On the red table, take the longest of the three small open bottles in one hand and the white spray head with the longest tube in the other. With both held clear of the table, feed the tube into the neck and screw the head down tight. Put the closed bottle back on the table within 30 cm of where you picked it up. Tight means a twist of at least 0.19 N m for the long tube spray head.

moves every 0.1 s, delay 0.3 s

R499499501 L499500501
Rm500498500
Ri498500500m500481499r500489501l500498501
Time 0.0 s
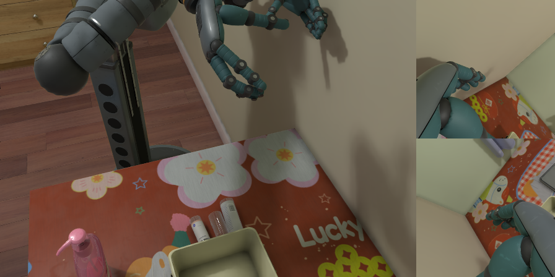C547 R521576363592528473464538415096t515488623i521606624m504606625r487607622l472604602e439585367 L545600430477529407403493522096t515512623i521394624m504394625r487393622l472396602e519632527

Ri496500500m500456485r500458494l502476507 L499499502
R499500502i495500500m502445462r502437467l506446496
Rm502459456r503449447l507439468
Ri498500500m502482469r502477457l505461455
Rl501489465
Rm500499494r500500496l500501484
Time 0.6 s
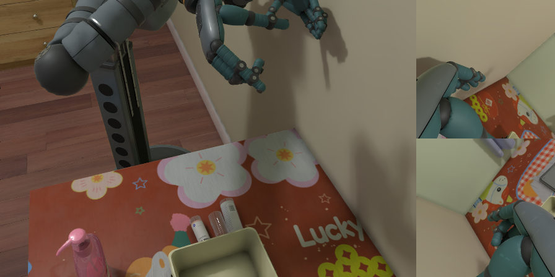C547 R521576363592528473464538415076t515488623i517605624m505553599r488550603l476563606e439585367 L545600430477530407403493522096t515512623i521394624m504394625r487393622l472396602e519632527

Rm500500495r500500498l500501494
Rr500501495l501500497
Rr500500498 Li501500500r500511501l500502501
Rr500500498 Li502500500m501500500r500542494l502524507
Rr500500499 Li502500500m502500500r502563467l506554496
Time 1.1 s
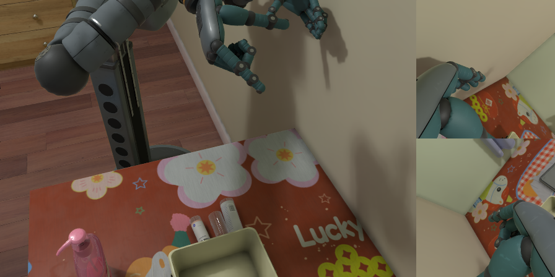C547 R521576363592528473464538415072t515488623i516605624m506544575r490540570l478539561e439586367 L545600430477530407403493522096t515512623i521394624m504394625r487393622l472396602e519632527

Lr503551448l507561468
Ll505539455
Ll501511465
Ll500499484
Li501502501r500499495l500499494
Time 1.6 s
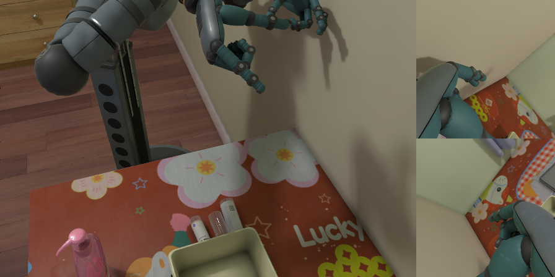C547 R521576363592528473464538415072t515488623i516605624m506544574r490540567l479539560e439586367 L545600430477530407403493522096t515512623i523394624m506394625r490460581l478459587e519632527

R500504500501501500500t500506501i500495501 L498502501500500502500t500494501i500509501m500506500l501500497
R503511498502502500500t500511501i500489501 L496506502501501504500t500489501i500514501m500512500
R505520496504503501500t500512501i500488501 L493510502501502506500t500489501i500512500m500512500
R505527495506504501500t500513500i500487500 L492513503502502508500t500488500i500510500m500512500
R503534494507505501500t500513500i500487500 L490515504502502511500t500487500i500511500m500512500
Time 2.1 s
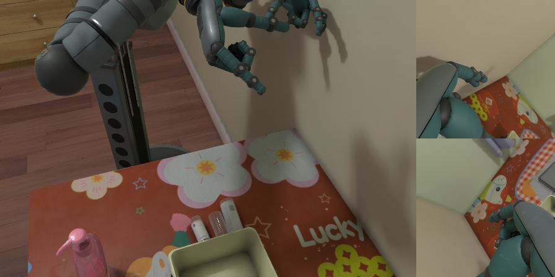C547 R521578363592528472463539416066t515491624i516602625m506544574r490540567l479539560e439586367 L544600430476529407403491522094t515509624i523401626m506397625r490460567l479461560e519632527

R500538493507506502500t500513500i500487500 L488517505503502512500t500488500i500511500m500512500
R496540493507506502500t500513500i500487500 L487519506503502513500t500487500i500511500m500512500
R492540493507506502500t500512500i500488500 L486521507504502514500t500489500i500512500m500512500
R489539493507506502500t500510500i500488500 L485521509504501515500t500490500i500505500m501512500
R486539494507506502500t500508500i500489500 L485521509504501516500t500492500i500506500m501505500
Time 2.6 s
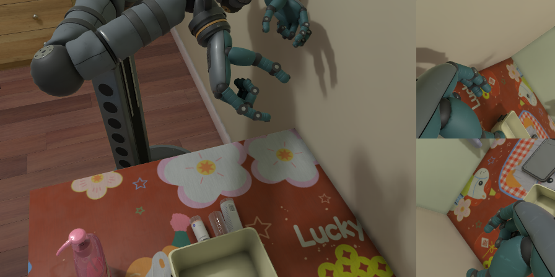C547 R523596359588534468455547424036t515511624i516581625m506544574r490540567l479539560e437586367 L539609431467528410407472525056t515490624i523420626m506417625r490460566l479461560e517634528

R483539495507506503500t500509500i500490500 L485521509505501516500t500498500m500504500
R481537496507506503500t500510500i500495500 L485521510505501515500t500497500
R478536496506507503500t500503500 L484520511505500515500t500497499i500503499m500504499r500500499l500500499
R476534497506507503500t501510497i502487496m500500499r500500498l500501499 L484520511505500515500t501490498i500506499m500506498r500500497l500500498
R474533498506507503500t500501500i500498500m500500501r500500499 L484519511505499515500t500499500i500501500m500501500r500500499l500499500
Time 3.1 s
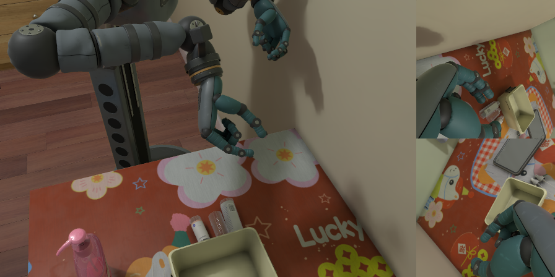C547 R516618355583542463444554437012t515526625i516564625m506543574r490540567l479539560e431578369 L531620435458524413420444523033t515478624i523430626m506430625r490460566l479461560e512638532

R472532498506507503500t500506498i500495498m501500500 L484518512505499515500i500498501m500498501r500500501l500500501
R471531499506507503500t501516495i502487495m500500497r500501498l500500498 L484518513505499515500l500500501
R470529500505507503500t500501500i500501500m500501500r500500501l500499501 L484519513506499515500i500498500
R468528500505507503500t501507498i501494498m500500499r500500499l500500499 L484518513506499515500m500499500
R467527501505508503500t499493503i498509503m500500502r500500501l500500501 L483517513506498515500
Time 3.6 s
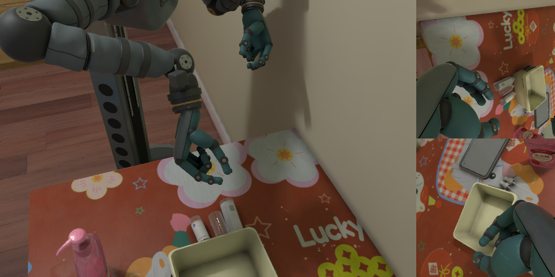C547 R502637352575550458434558451000t516535623i516556624m507543574r490540566l479540559e428572370 L522631441453519414439422516027t515474624i523432626m506432625r490460566l479461560e506641536

R467526502505508503500t499494502 L484517513506498514500
R466526503505507503500r500500501 L485517513506498513500
R466524503505507503500 L487515512505498512500
R467522503504507503500 L488514511504498510500
R471521503503507502500 L490513509504499508500
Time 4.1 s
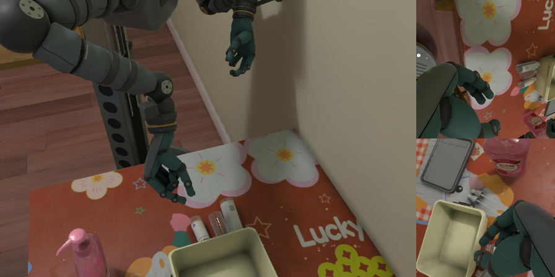C547 R484653352566558453426558467002t515535624i516559625m506544574r490540566l478539559e427568371 L514641448451516414463407504029t515475624i523431625m506431625r490460566l479461560e500643541

R476520503503506502500 L492512507503499507500
R482517503502504502500 L494511506502499505500
R488515502501502501500 L496509504502499503500
R493510502501501501500 L497506503
hold
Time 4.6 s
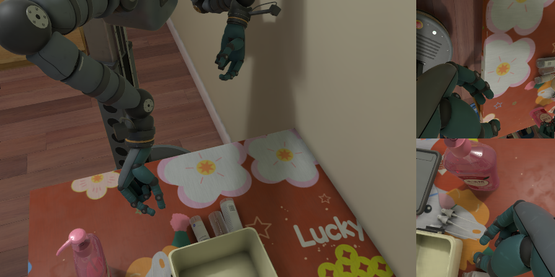C547 R468666353558564449420556480004t515533624i516560625m506544574r490540566l478539559e428569371 L508648452451513414480402496029t515475624i523431625m506431625r490460566l479461560e494644545

R499500502
L500500501
hold
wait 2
L499499502
R499498502
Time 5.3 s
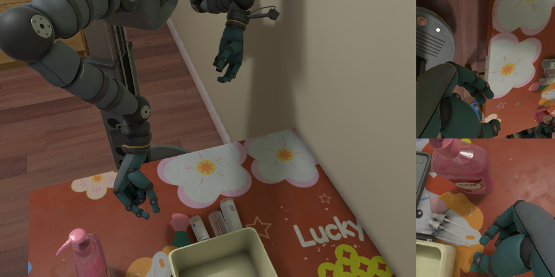C547 R466669354556565449419556482004t515533624i516560625m506544574r490540566l478539559e428572370 L508650453452514414481402494029t515475624i523431625m506431625r490460566l479461560e493644546

hold
hold
R500501500
R502505497498501503500
R505510494496502507500
R508515491495502511500
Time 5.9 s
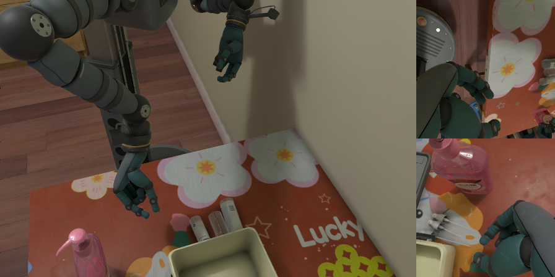C547 R466669354556565449419556482004t515533624i516560625m506544574r490540566l478539559e428571370 L507650453452514414481402495029t515475624i523431625m506431625r490460566l479461560e493644546

R510519490494502513500
R511521489493502515500
R512522488492502516500
R511522488493503515500
R510520489493503514500
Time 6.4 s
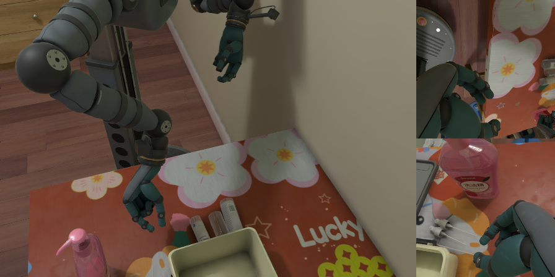C547 R469677349542570442410539481004t515533624i516560625m506544574r490540566l478539559e431586368 L507650453452514414481402494029t515475624i523431625m506431625r490460566l479461560e493644546

R509518491494502513500
R508517492495502511500
R506517493496501508500
R504517494497501506500
R502516496498501503500
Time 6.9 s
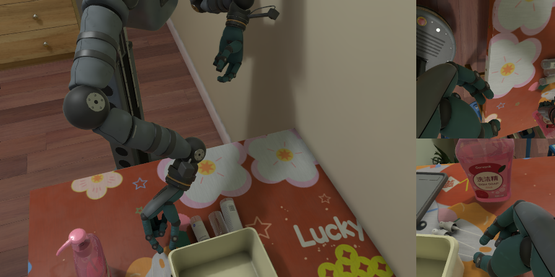C547 R474689342520571432402510482004t515533624i516560625m506544574r490540566l478539559e442610372 L508650453452514414481402494029t515475624i523431625m506431625r490460566l479461560e492644547

R501514497499500501500
R500510498
R500507499
hold
hold
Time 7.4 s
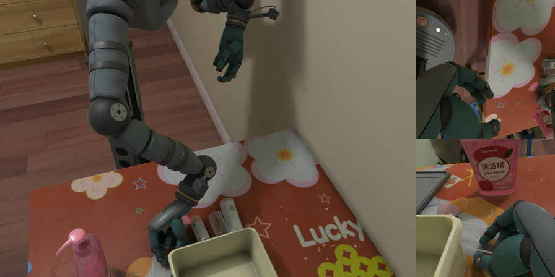C547 R476698338513570429401502483004t515533624i516560625m506544574r490540566l478539559e449620377 L507650453452514414481402494029t515475624i523431625m506431625r490460566l479461560e492644547

hold
Rt499505500i500496500
R500501501
Ri500495500
R500501502t499505500i501495500
R498500508i501495500
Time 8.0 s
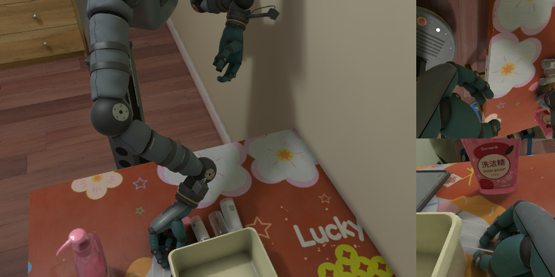C547 R476698338513569429401502483002t516535624i516559626m506544574r490540566l478539559e450621378 L507650453452514414481402495029t515475624i523431625m506431625r490460566l479461560e493644546

R496499515t499505500i501494500e501497498
R493499522t499502499i500497499e501496497
R492499527t499505497i501493497m500500499r500500499l501500499e500499499
R491499530t500508497i501493497m500500497r500500497l501500497e501500500
R489499531t499506499i500498499e502500501
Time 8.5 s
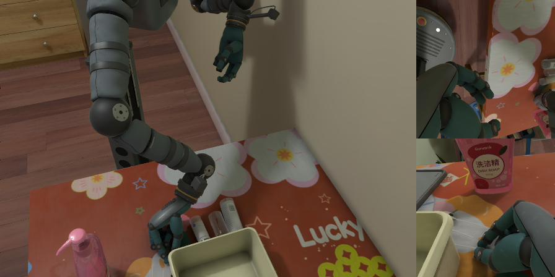C547 R475698342514569429401502483000t516540625i517554626m506544574r490540566l478539559e450621378 L508650453452514414481402495029t515475624i523431625m506431625r490460566l479461560e493644546

R490499528t500508499i500498499m500500497r500500497e503501501
R492500524t500506499i500500501r500501499e504502501
R494500519t500504499i500502501m500500501r500500501l500500501e504502501
R495500514e504501501
R497500508t500500499i500502501m500500502r500500502l500500502
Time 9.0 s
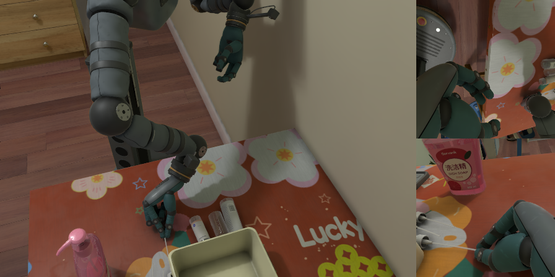C547 R470698357514569429402502483000t515539625i517549625m506544571r490540563l479539556e450620377 L507650453452514414481402495029t515475624i523431625m506431625r490460566l479461560e492644547

Rt500495500i499505500m500500502r500500502l500500502
Rt500493500i499508500m500500502r500500502
Rt500493500l500500501
Rt499494500i499506499
Rt499495499
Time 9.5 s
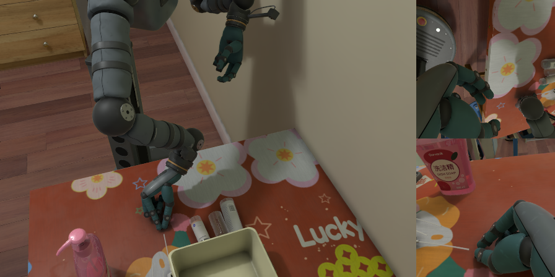C547 R469698362514569429401502483000t515539625i517553626m506544573r490540565l479539559e451621378 L507650453452514414481402495029t515475624i523431625m506431625r490460566l479461560e493644546

hold
R500499500t499496500i499503500
R502496495t500498501i500504500
R504493487501499500500
R506493479502499500500i500502500
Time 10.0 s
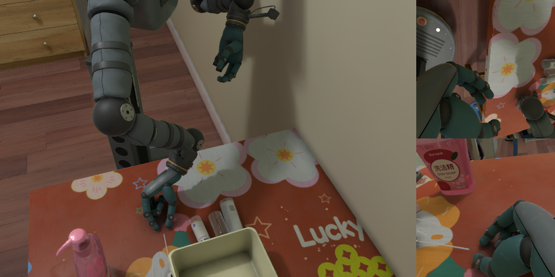C547 R469698362514570429401502483006t515531624i516560625m506544574r490540566l478539559e451621378 L507650453452514414481402495029t515475624i523431625m506431625r490460566l479461560e493644546

R508494474503499500500t500501500
R509495473503499501500
R508496475503499501500
R506496480502499500500
R504497486501499500500
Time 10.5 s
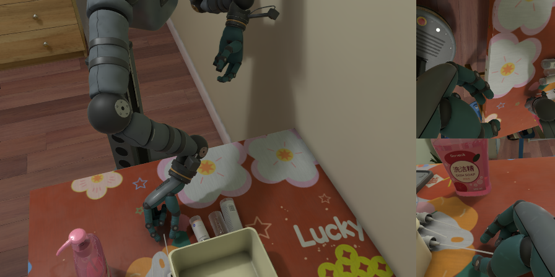C547 R472696352514572432402502482009t515529625i516564625m506544574r490540566l478539559e450616375 L507650453452514414481402495029t515475624i523431625m506431625r490460566l479461560e493644546

R502498493
hold
hold
hold
R498502501499501500500t500501500i500499500
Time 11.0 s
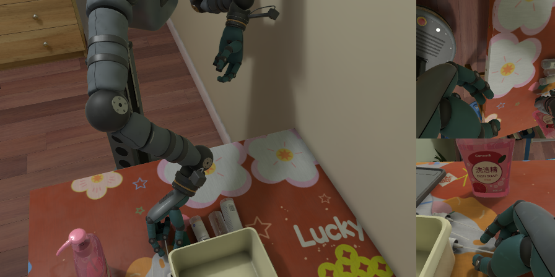C547 R475695344514574435402502480009t515530625i516564625m506544574r490540566l478539559e450613373 L507650453452514414481402495029t515475624i523431625m506431625r490460566l479461560e492644547

R498505501498502500500t500502500i500498500
R498506500498502500500t500505499i500496499
R498506500498501499500t500502500i500498500
R498505500t500504499i500497499
R499504501499501500500t500499500i500500501
R499502501t500499500
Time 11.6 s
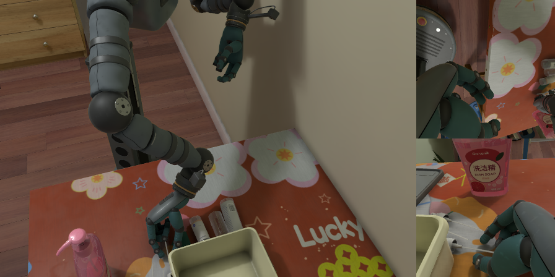C547 R474696343513573433402501483006t515532624i516562625m506544574r490540566l478539559e451615374 L507650453452514414481402494029t515475624i523431625m506431625r490460566l479461560e492644547

R499501501500500500500
Rt500501500i500498500
Rt499504500i500495500
hold
Rt500504500i501494500
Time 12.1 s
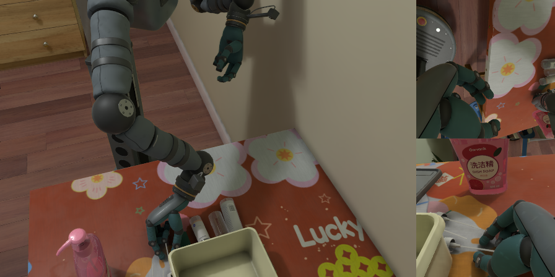C547 R474698343513572431401502484003t515534624i516559626m506544574r490540566l478539559e452617375 L507650453452514414481402495029t515475624i523431625m506431625r490460566l479461560e492644546

Rt500504500i501494499
Rt499504500
R500500501t499501500i500498499
Rt499503498i501495498
Rt499507497i501490497m500500497r500500497l501500498
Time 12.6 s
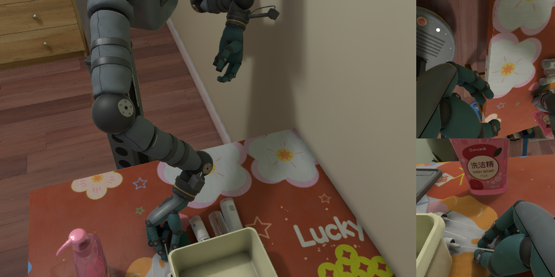C547 R474698343513572431401502483000t516538624i517554626m506544574r490540566l478539559e452617375 L507650453452514414481402495029t515475624i523431625m506431625r490460566l479461560e493644546

Rt500510496i502488496
Rt499507498i501492498m500500497r500500497l501501497
Rt499506498i501494498m500500497r500500497
R499500502t499504499i501496499m500500497r500500497l500500498
R498500506m500500497r500500497l500500498
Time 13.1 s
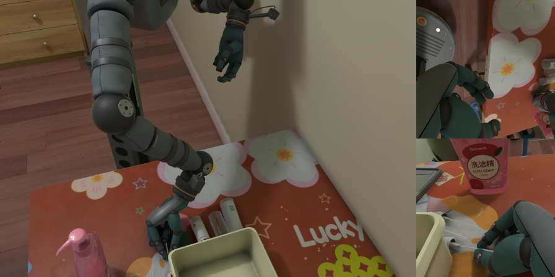C547 R474698343513572432401502483000t516538624i517551625m506544572r490540564l479539558e452617375 L507650453452514414481402495029t515475624i523431625m506431625r490460566l479461560e493644546

R497499511t499506498i501496498m500500497r500501498l500500498
R495499516t499508498i501494498m500500497r500501498l500501498
R494499519t499506498i500495498
R494499519t499505499i500496499r499501499
R495499517t500504499m500500501
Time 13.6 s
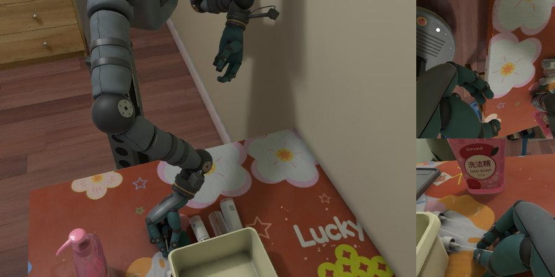C547 R474698345513572432401502483000t516538624i517551626m506544567r490540560l479540554e452617375 L507650453452514414481402495029t515475624i523431625m506431625r490460566l479461560e493644546

R495500514i501495498r500501500
R496500511t501503499i501496499
R497500506t500501500i500499500m500500499
Rt499500500i500501500r500499500
Rt499499500i499501500
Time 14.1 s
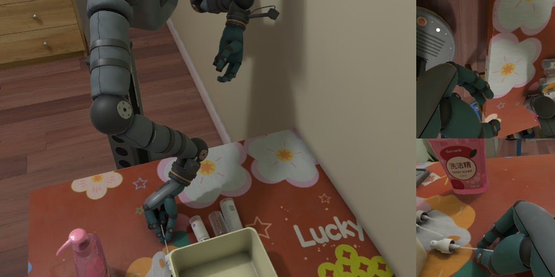C547 R471698354513572432401502483000t516538624i516552626m506544566r490542558l478541553e451618376 L507650453452514414481402495029t515475624i523431625m506431625r490460566l479461560e492644546

Rt499498499i499503500
Rt499497499i499504500
Rt499494500i499510500m500500502r500500501l500500501
R500499501t499491501i498517500m500500505r500500503l500499504
Ri498515498m500500506r500500504
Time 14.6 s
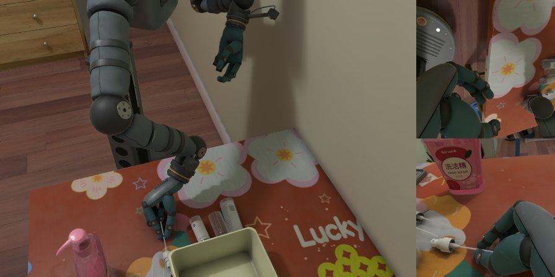C547 R470698356513572432401502483000t516537624i516552626m506544565r490541559l478541553e451618376 L507650453452514414481402495029t515475624i523431625m506431625r490460566l479461560e493644546

Rt500496500i499510498m500500502r500500504l500499504
R500499500t499497500i499506498m500500502r500500503l501499503
R501496497t499500500i500503500m500500504r500499503
R502492494501500500500t500501500i500501501
R503491489502499500500t500502500i500495502l500500501
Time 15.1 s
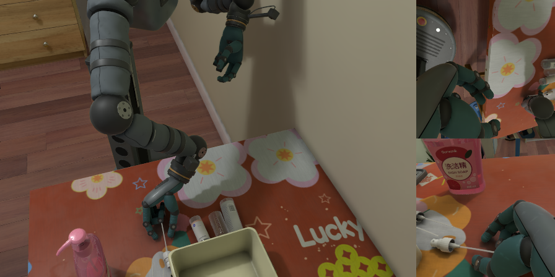C547 R470698356513572432401502483011t516529624i515567624m506544571r490541563l478540557e451618376 L507650453452514414481402495029t515475624i523431625m506431625r490460566l479461560e493644546

R504493485t500504499i500501501m499500500
R504495486501499500500t501509498i501496499m500500498r500501498l500500498
R503497490501499500500t500501500i500497500m499500500r500500501l501500500
R501498495t500499500i500496500m500500501r500500501
R500499499t500502499i500494499m500500499r500500499l500500499
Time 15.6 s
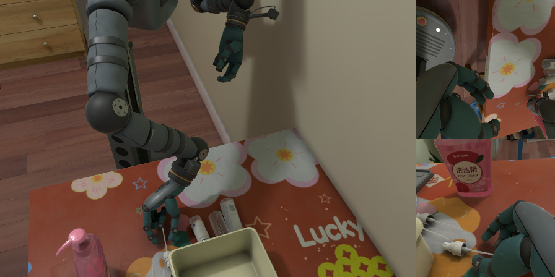C547 R472695351513573433402502482011t515530624i515567625m506544574r490540566l479539560e450615374 L507650453452514414481402495029t515475624i523431625m506431625r490460566l479461560e493644546

Rt500497501i500498500m500500501r500500501l500500501
Rt500501500i500498500m501500500r499500500l499500500
Rt500496501i500502501m500500501r500500501l500500501
R500501500500502500500
R501503499500504500500
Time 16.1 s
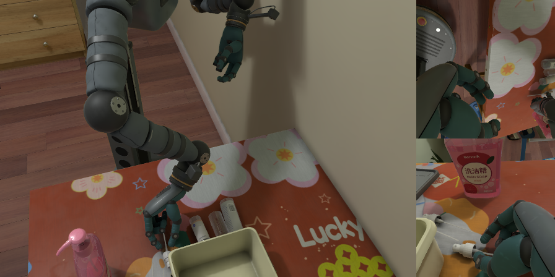C547 R473695348514574434402502482006t515532624i516563625m506543574r490540565l479539559e450614374 L507650453452514414481402495029t515475624i523431625m506431625r490460566l479461560e492644546

R501505498500505500500
R501505498500504500500
R501505500
R500504501500501500500t500502500i500498500
R499502501t500505500i500495500
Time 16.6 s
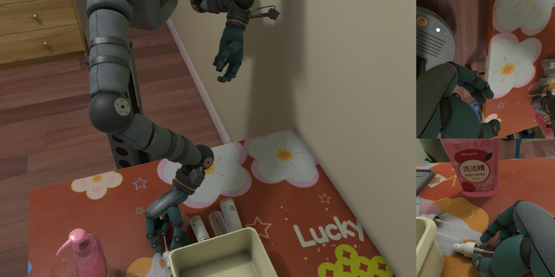C547 R473697347510574434401502487009t515530624i516564625m506543574r490540566l479539559e451615374 L507650453452514414481402494029t515475624i523431625m506431625r490460566l479461560e492644546

hold
Rt500504500i500495500
Rt499504500i500495500
Ri500495500
Rt500504500i501494500
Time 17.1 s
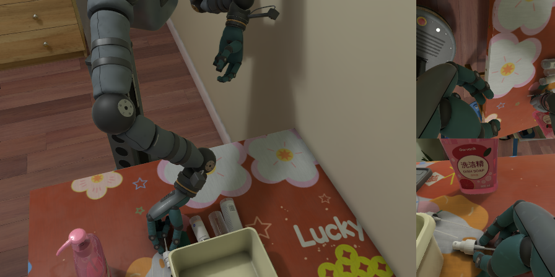C547 R473698347509574433401502489002t515534624i516560625m506543574r490540566l479539559e452617375 L507650453452514414481402495029t515475624i523431625m506431625r490460566l479461560e492644546

Rt500505500i501494500
Rt500504499i501496498
Rt500508497i501492496m500500497r500501498l500501498
Rt501510496i501492496r500500497l501500497
Rt500506498i500497498m500500497l501500497
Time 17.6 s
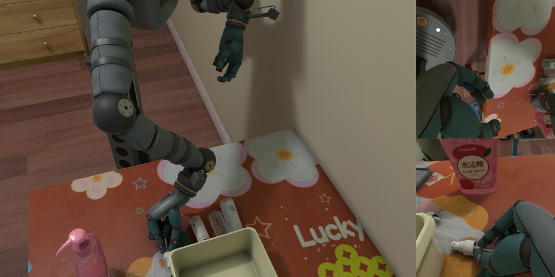C547 R473698347509574433401502489000t515537625i516555626m506543574r490540566l479539559e452617375 L507650453452514414481402495029t515475624i523431625m506431625r490460566l479461560e492644546

R499497501m500500497r500500497l501500498 L499500501500500501500
R499487504502499500500i501496499m500500497r500500497l500500498 L499500500501500502500
R500475507505498501500m500500497l500501498 L499501499502499504500
R503465513511494503500r499501498 L498501499503498506500
R505463520518491504500t501505498i501494498m500500498l500501499 L498502498505497507500
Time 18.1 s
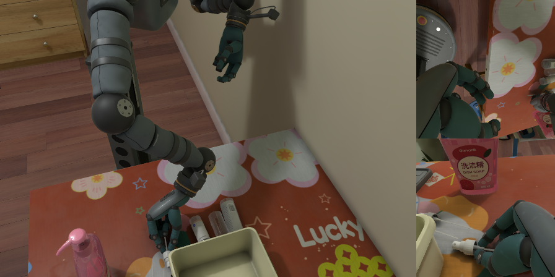C547 R473697347509574434401502488000t515537624i516555626m506544570r491540562l479539556e452616375 L507650453452514414482402494029t515475624i523431625m506431625r490460566l479461560e493644546

R506471524523488504500t502507498i501493497m500501498r500501498l500501499 L498502498506497508500
R508481526526485504500t502508498i501492497m500501497r500501498l500501498 L498502497506496509500
R510488528526483502500t502509497i501492497r500501498 L498503497506496510500
R510491529525483501500t501511497i501491497m500500498r500501498l500501498 L498503496507497510500
R511493530525482500500t501509497i501492497m500500498 L498502497506497509500
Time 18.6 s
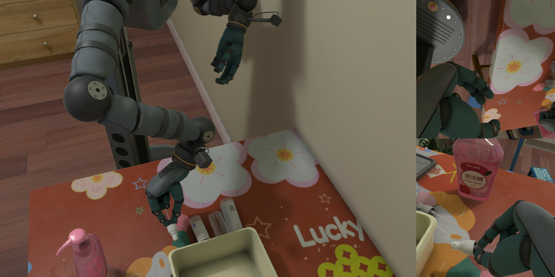C547 R476682357513591462404502473000t515537624i517554625m506544566r490541559l479541554e445603369 L507651452454515413496401485029t515475624i523431625m506431625r490460566l479461560e494644543

R511493530524481499500t501508497i501493497r500501498 L498502497505497509500
R512492531523480497500t501504499i501496499r499501500 L498502498505497508500
R512492532523479496500m500500502r500500501l501499501 L498501498505498506500
R511491533522478494500r500499502l501499502 L498501499504498505500
R511490532521478493500m500499503r500499502 L499501500502498504500
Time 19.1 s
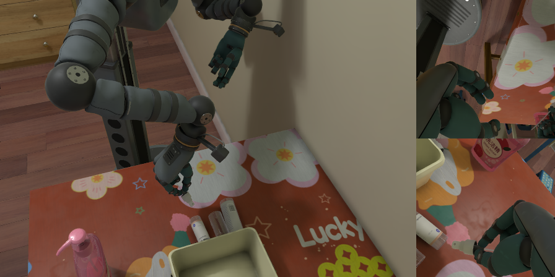C547 R482677375517598513418521447000t515538624i516554625m506545563r490543556l478542551e440595368 L506653449457517412515404474029t515475624i523431625m506431625r490460566l479461560e497645537

R511488532521478491500
R511487532520478490500
R510486532518478488500
R510485531517478487500
R509485530516478486500
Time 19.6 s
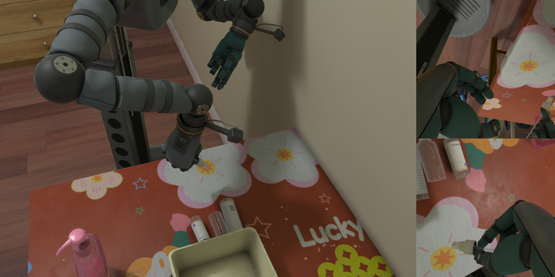C547 R489671394514581557449555434000t515537624i517554626m506544566r490542559l479541553e437590367 L506653448458518411522407470029t515475624i523431625m506431625r490460566l479461560e498645535

R508484530515478484500
R508484529514478482500
R507484528513478481500
R507485528512479480500
R506486527511480480500
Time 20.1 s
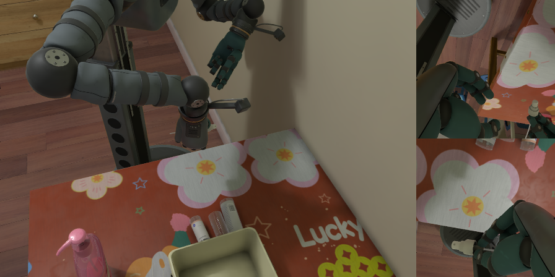C547 R494662412503557582494582443000t515537624i517554626m506544566r490542559l479541553e435588368 L506653448458518411522407470029t515475624i523431625m506431625r490460566l479461560e498645535

R506489526509482480500t502505498i500495498
R505494524507485481500i500496498
R505501522505489486500l500499501
R505506519503492490500
R503505511501496494500
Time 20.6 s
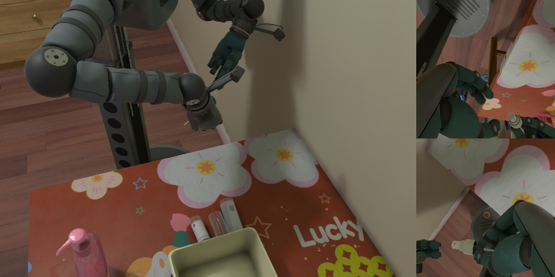C547 R498655426488541591543584468000t516537624i516554625m506544566r490542559l479541553e434587368 L506653448458518411522407470029t515475624i523431625m506431625r490460566l479461560e498645535

hold
hold
hold
R499500501502498499500 L497501496t500499500i500501500m500501500
R499501501503496498500 L495502491t500499500
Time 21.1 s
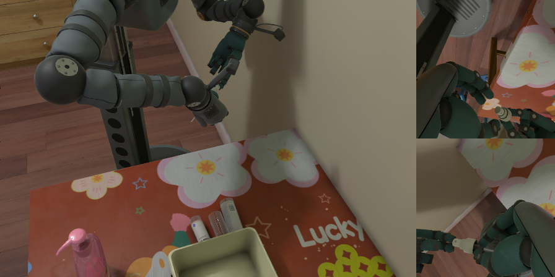C547 R499656432484539591557579476000t516537624i516555625m506544567r490542559l478540554e437591368 L506653448458518411522407470029t515475624i523431625m506431625r490460566l479461560e498645535

R499502500503496497500 L494502488t500495499i500502499m500502499r500500499l500500499
R499501500503497497500 L494503487t500499500i500502500m500502500r499500500l501500500
R499500501502498499500 L493503488t500497500m500502500l500500499
L494502490t500500501l500500501
L495502491t500498500i500501500l500499500
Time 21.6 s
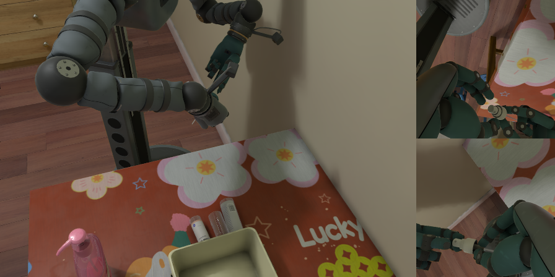C547 R499657432481536591560578482000t516537624i516555625m506544567r490542559l478540554e437592368 L504654444458518411522407470025t515473624i523432625m506432625r490460566l479461559e497646532

L496502493t500501500r501500500l501500500
L497501497
hold
Rt500505499i501495499l501501499
Lt500495500i500505500m500505500
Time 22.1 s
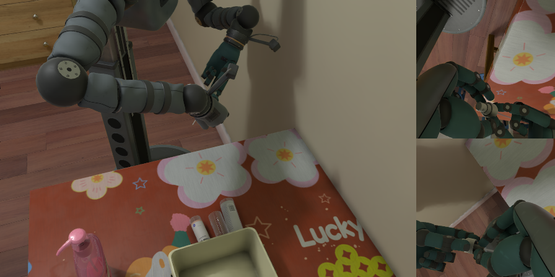C547 R499657432480535592561578484000t516537624i516555625m506544567r490542559l478540554e437592368 L501656438458518411522407470023t515472624i523434625m506434625r490460566l479461560e497646528

hold
Li500505500m500505500
Lt500501500i500505500m500501500
Li500505500m500499500
Lt500497499i500501499m500502499
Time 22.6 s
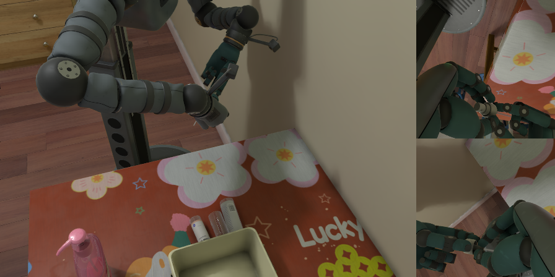C547 R499657432480535592561578484000t516537624i517555626m506544567r490542559l479541553e437592368 L501656438458518411522407470017t515470624i523438625m506437625r490460566l479461559e497646527

Lt501491498i500501499m500504499r500500499l500500499
Lt501490498i499502499r500500497l500500497
Lt501491498i499503499m500504499
Li499504499m500505498r500500497l501500497
Lr500500497l501499498
